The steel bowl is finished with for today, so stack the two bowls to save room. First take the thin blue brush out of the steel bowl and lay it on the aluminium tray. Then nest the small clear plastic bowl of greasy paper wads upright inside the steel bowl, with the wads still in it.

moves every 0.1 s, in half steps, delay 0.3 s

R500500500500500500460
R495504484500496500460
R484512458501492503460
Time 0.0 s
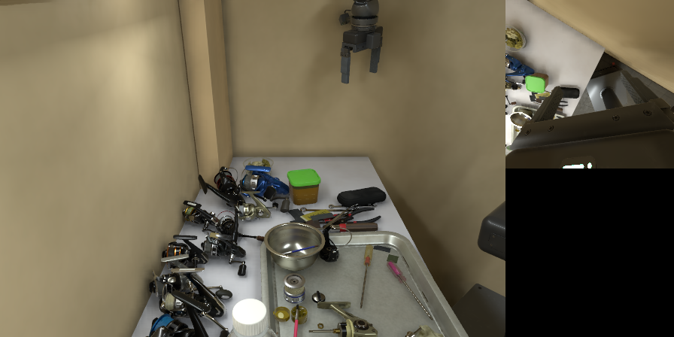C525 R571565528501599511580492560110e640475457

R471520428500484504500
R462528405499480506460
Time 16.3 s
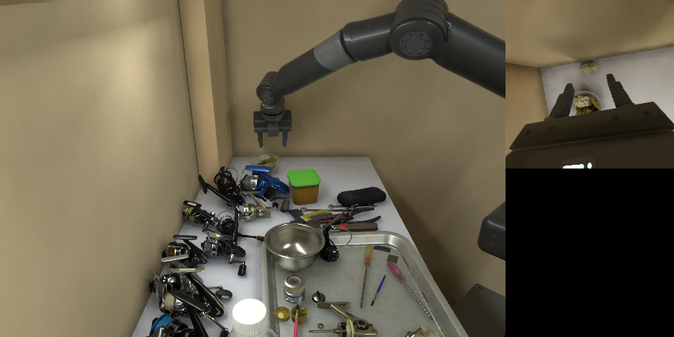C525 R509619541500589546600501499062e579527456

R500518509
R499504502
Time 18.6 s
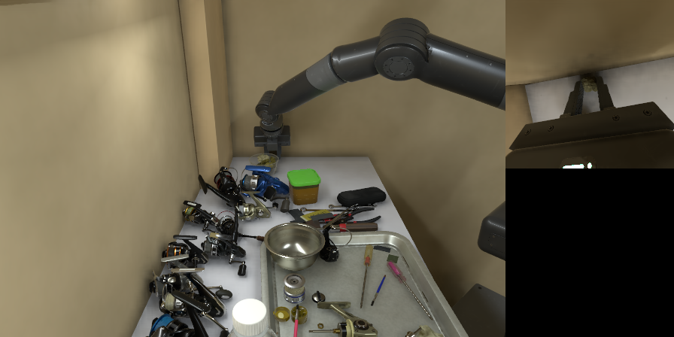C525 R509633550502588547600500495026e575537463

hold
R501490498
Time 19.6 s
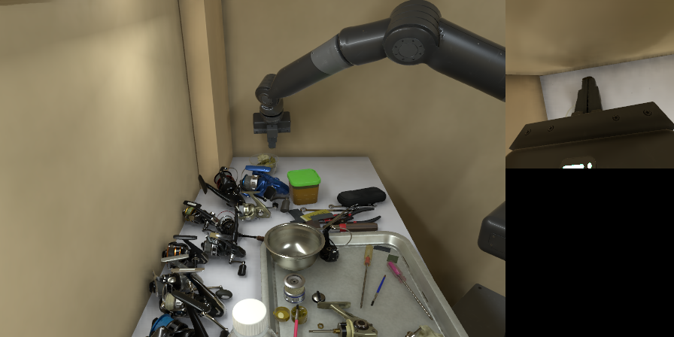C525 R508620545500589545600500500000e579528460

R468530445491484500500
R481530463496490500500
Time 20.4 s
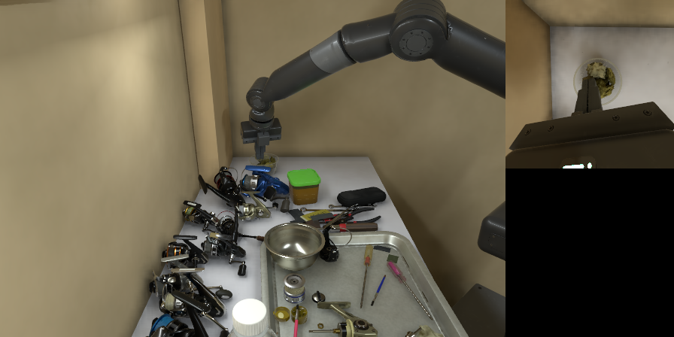C525 R498622527493592537598500519000e580526456

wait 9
R500500500500500500540
R500500500500500500540
R500500500500500500540
R500498500500500500540
R500498500500498500540
R500498500500498500532
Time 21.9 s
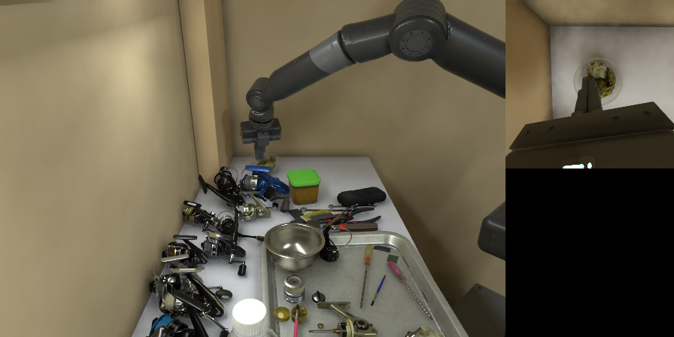C525 R498623526493593537598500519000e580526456

hold
hold
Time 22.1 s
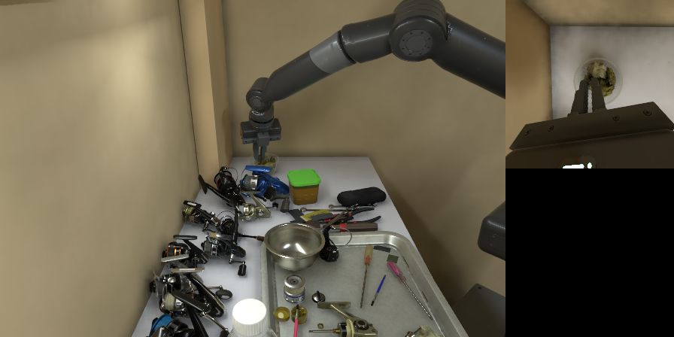C525 R498622526493593537598500519014e580526456

hold
R500500500
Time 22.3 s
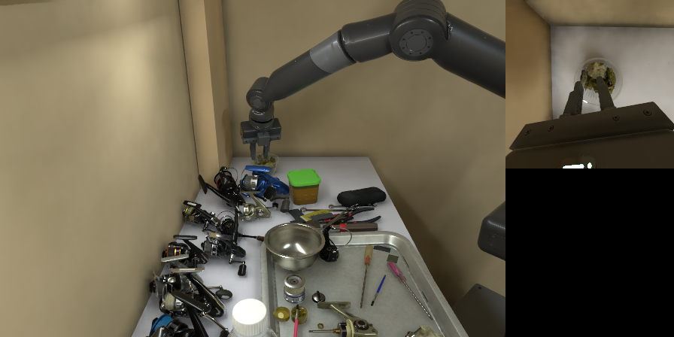C525 R498622526492593537598500520032e580526457

hold
hold
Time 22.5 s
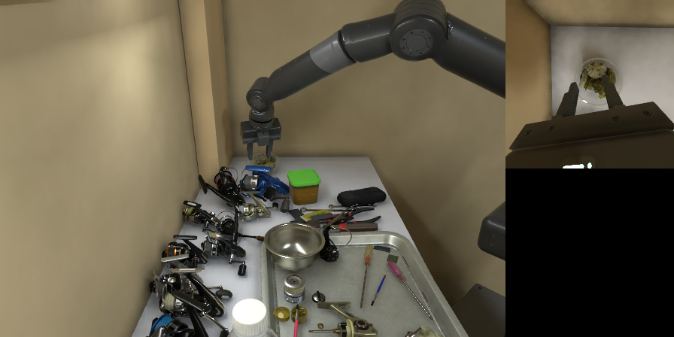C525 R498622526492593537598500520046e580526457

R500476496501484498473
R501456489504466497500
R502456483505452496500
R503480477506446494500
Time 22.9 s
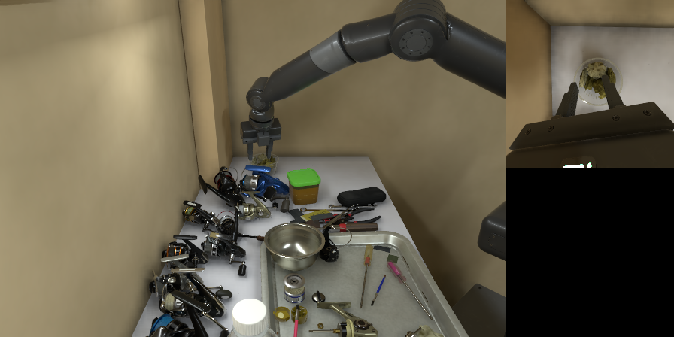C525 R498622526492593537598500520046e580526457

R505496473508442493500
R506502472507440495500
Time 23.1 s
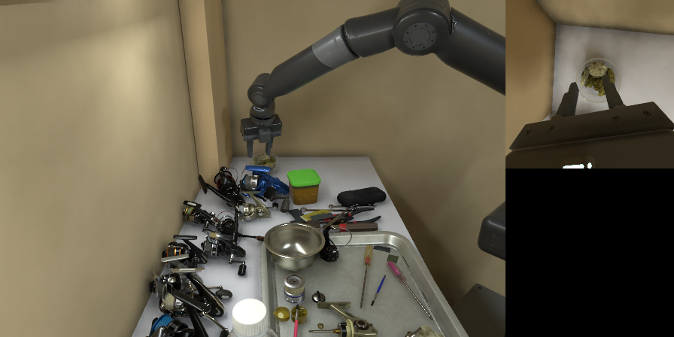C525 R498618526489592537595499530046e582522457

R507504470507440495500
R506506472507442495500
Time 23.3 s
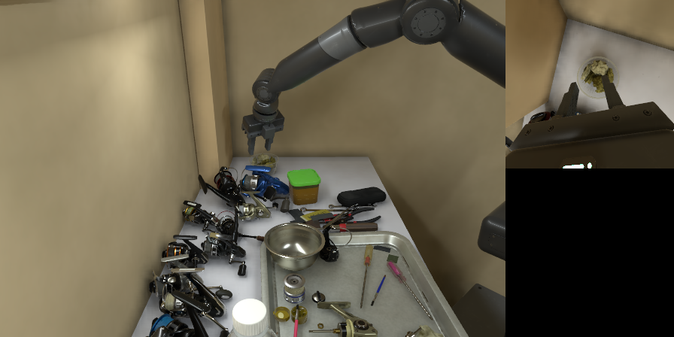C525 R498616523484592537588496547041e585517457

R502514471507444495500
R499526481506450494500
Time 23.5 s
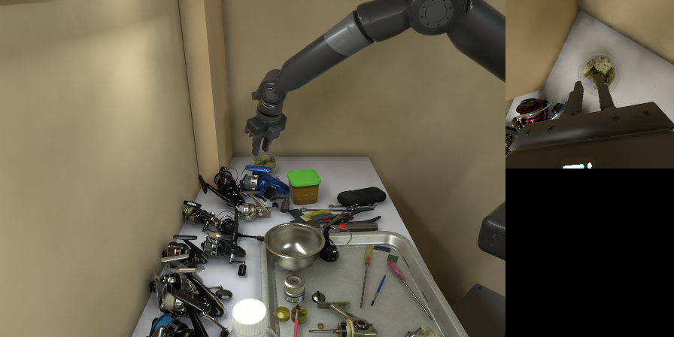C525 R498616521480591536580494560027e588513458

R491540495502466496500
R485548508501484498500
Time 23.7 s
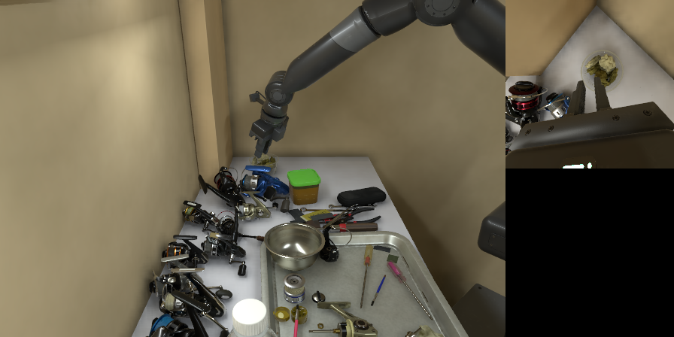C525 R499616518473590533562490578019e591510460

R487538511
R493518505
